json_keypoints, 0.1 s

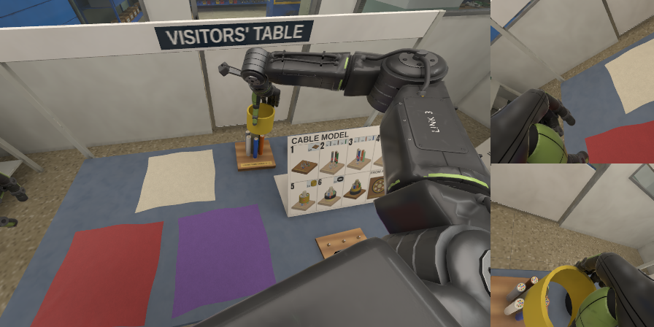R 588 -288 1059, -1 0 -100, 70 -71 -1, 96, tips 14 -12 123, 21 106 124, 4 101 126, -12 96 122, -28 97 106. L 401 321 1121, -1 0 -100, -100 -2 1, 25, tips 15 -19 124, 15 -74 126, 7 -43 74, -10 -41 66, -21 -39 60. Base. Head -22 50. Camera 95 -28 1437, 59 -24 -77, -37 -93 0
{"right": {"points": [589.2, -287.2, 1179.0, 547.1, -246.1, 1059.4, 628.3, -329.0, 1058.6], "thumb": [14.3, -12.0, 123.0], "index": [20.9, 105.6, 124.1], "middle": [4.2, 101.1, 125.7], "ring": [-12.2, 95.9, 121.9], "little": [-28.3, 96.7, 106.3]}, "left": {"points": [401.7, 321.5, 1240.9, 378.3, 320.9, 1121.1, 423.0, 321.5, 1120.7], "thumb": [14.7, -19.1, 124.4], "index": [15.3, -74.4, 125.6], "middle": [6.7, -43.2, 74.5], "ring": [-10.1, -40.6, 66.3], "little": [-21.3, -38.8, 59.8]}, "base": [0.0, 0.0, 0.000], "head": [-0.383, 0.872]}

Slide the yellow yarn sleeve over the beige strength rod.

{"right": {"points": [604.3, -286.8, 1177.0, 566.1, -249.7, 1057.3, 639.6, -324.7, 1056.6], "thumb": [14.6, 7.6, 127.3], "index": [19.9, 93.7, 127.1], "middle": [4.1, 95.9, 125.5], "ring": [-12.2, 95.7, 121.9], "little": [-28.2, 96.5, 106.4]}, "left": {"points": [401.9, 321.6, 1240.9, 378.4, 321.0, 1121.1, 423.2, 321.7, 1120.7], "thumb": [14.9, -19.3, 124.4], "index": [15.2, -74.6, 125.6], "middle": [6.7, -43.2, 74.6], "ring": [-10.2, -40.8, 66.0], "little": [-20.9, -39.2, 59.5]}}
